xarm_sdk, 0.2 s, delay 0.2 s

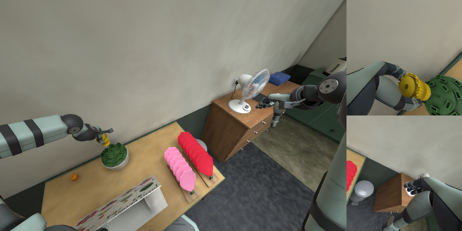R 454 -330 521, 0 0 -100, 100 0 0, 81, tips 13 -10 103, 18 89 104, 3 90 105, -11 90 102. L 487 414 281, 1 1 -100, -81 -58 -1, 43, tips 13 -6 105, 20 -62 105, 5 -61 105, -9 -35 47. Base. Camera 135 4 825, 71 2 -71, 3 -100 0
right.set_servo_cartesian([453.6, -330.3, 521.3, -179.9, 0.1, 90.0])
right.set_gripper_position(850)
right.move_thumb(12.5, -10.3, 103.3)
right.move_index(17.8, 89.0, 104.3)
right.move_middle(3.3, 89.6, 105.3)
right.move_ring(-10.6, 89.9, 102.2)
left.set_servo_cartesian([487.1, 413.7, 281.1, -179.2, -0.1, -54.5])
left.set_gripper_position(456)
left.move_thumb(12.6, -5.6, 104.6)
left.move_index(20.0, -62.2, 105.1)
left.move_middle(5.4, -60.6, 104.8)
left.move_ring(-8.7, -35.4, 47.4)
base.move(0.0, 0.0, 0.0)

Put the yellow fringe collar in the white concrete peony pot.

right.set_servo_cartesian([453.7, -330.3, 521.2, -180.0, 0.0, 90.0])
left.set_servo_cartesian([486.5, 413.4, 271.3, -179.5, 0.1, -53.9])
left.set_gripper_position(299)
left.move_thumb(14.6, -17.6, 104.6)
left.move_index(19.7, -55.1, 103.7)
left.move_middle(5.0, -56.0, 103.0)
left.move_ring(-8.7, -36.4, 46.4)
base.move(0.0, -0.1, 0.0)
